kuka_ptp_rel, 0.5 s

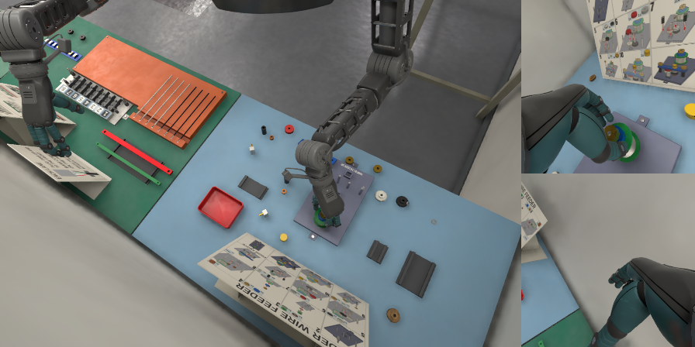R joints -30 59 47 129 66 -80 14, 405 -466 411, 0 0 -100, 100 0 0, 96, tips 15 -12 123, 21 106 124, 4 106 125, -13 107 122. L joints 9 17 -39 96 -17 -80 72, 492 152 84, 1 1 -100, -86 -51 -1, 40, tips 26 -21 124, 23 -75 125, 6 -75 125, -10 -40 66. Torso joints 526. Base. Camera 751 64 974, -40 -12 -91, -6 99 -10

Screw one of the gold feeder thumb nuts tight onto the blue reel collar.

R: PTP_REL {A1 -0.05, A2 -0.07, A3 -0.02, A4 0.11, A5 -0.04, A6 0.00, A7 0.06}
L: PTP_REL {A1 -0.13, A2 0.17, A3 0.09, A4 0.15, A5 0.07, A6 0.03, A7 -0.06}
L: GRIP(31.4)
L: SET_thumb({thumb_x -5.7, thumb_y -5.4, thumb_z 0.0})
L: SET_index({index_x 0.0, index_y 5.0, index_z 0.0})
L: SET_middle({middle_x 0.0, middle_y 4.6, middle_z 0.3})
SET_base({forward 0.1, left 0.2, turn_left 0.05})
